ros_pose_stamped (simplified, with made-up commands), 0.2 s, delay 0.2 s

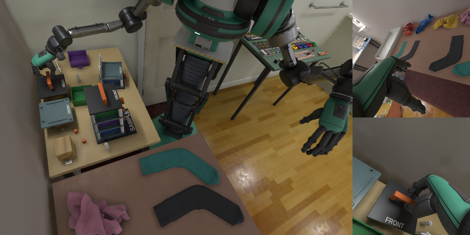R 368 -616 920, 5 -3 -100, 66 -75 6, 10, tips 15 33 124, 24 57 126, 6 58 125, -11 43 55, -22 42 50. L 381 431 1168, 0 0 -100, -100 0 0, 96, tips 15 12 123, 21 -106 124, 4 -106 126, -13 -107 122, -28 -104 102. Base. Camera 825 50 1599, -60 -5 -80, -32 93 18
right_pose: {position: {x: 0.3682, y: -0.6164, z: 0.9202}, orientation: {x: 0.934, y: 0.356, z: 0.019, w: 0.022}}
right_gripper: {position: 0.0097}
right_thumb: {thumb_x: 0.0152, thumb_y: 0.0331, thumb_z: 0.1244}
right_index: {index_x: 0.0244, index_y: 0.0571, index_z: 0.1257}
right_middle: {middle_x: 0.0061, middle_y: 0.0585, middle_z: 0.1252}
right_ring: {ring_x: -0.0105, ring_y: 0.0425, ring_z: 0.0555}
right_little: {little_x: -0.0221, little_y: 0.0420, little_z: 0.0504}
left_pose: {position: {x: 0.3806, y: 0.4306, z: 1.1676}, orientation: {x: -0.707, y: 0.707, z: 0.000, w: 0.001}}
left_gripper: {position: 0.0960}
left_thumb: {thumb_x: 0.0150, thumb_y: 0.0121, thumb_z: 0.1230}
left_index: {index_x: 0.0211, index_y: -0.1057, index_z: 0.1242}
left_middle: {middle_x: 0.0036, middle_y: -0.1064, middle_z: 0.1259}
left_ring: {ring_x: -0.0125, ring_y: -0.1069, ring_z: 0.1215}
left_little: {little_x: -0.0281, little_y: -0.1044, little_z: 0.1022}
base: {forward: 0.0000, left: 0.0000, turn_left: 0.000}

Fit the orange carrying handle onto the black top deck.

right_pose: {position: {x: 0.3683, y: -0.6160, z: 0.9122}, orientation: {x: 0.935, y: 0.353, z: 0.013, w: 0.021}}
right_gripper: {position: 0.0000}
right_thumb: {thumb_x: 0.0171, thumb_y: 0.0516, thumb_z: 0.1178}
right_index: {index_x: 0.0222, index_y: 0.0474, index_z: 0.1221}
right_middle: {middle_x: 0.0053, middle_y: 0.0509, middle_z: 0.1212}
right_ring: {ring_x: -0.0108, ring_y: 0.0428, ring_z: 0.0552}
right_little: {little_x: -0.0215, little_y: 0.0415, little_z: 0.0507}
left_pose: {position: {x: 0.3805, y: 0.4308, z: 1.1674}, orientation: {x: -0.707, y: 0.707, z: 0.000, w: 0.001}}
left_thumb: {thumb_x: 0.0150, thumb_y: 0.0120, thumb_z: 0.1231}
left_middle: {middle_x: 0.0037, middle_y: -0.1060, middle_z: 0.1258}
base: {forward: 0.0001, left: 0.0000, turn_left: 0.000}
